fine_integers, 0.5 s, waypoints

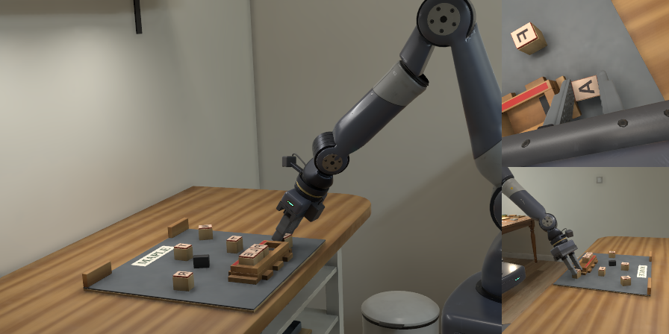R 536 80 40, 55 -1 -84, -1 -100 0, 31. Camera -229 1290 485, 56 -81 -20, -83 -56 -5
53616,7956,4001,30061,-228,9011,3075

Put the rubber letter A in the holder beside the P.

53478,8501,8891,29811,-1368,8933,1963
